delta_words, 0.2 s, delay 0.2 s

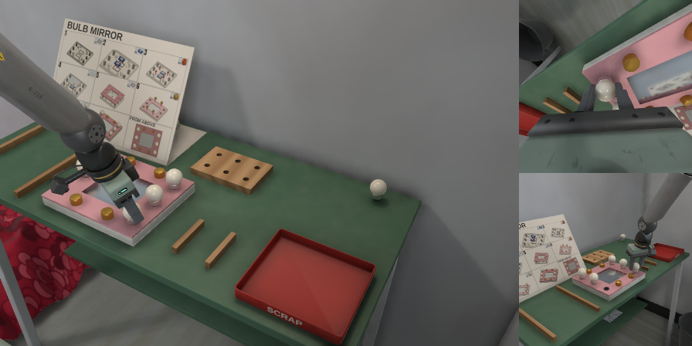R -239 644 755, 23 96 17, -59 0 81, 36. Base. Camera 702, 2 58 81, 100 -3 0

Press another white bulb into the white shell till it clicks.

R right 0 tipaway 0 open 15 B500500500
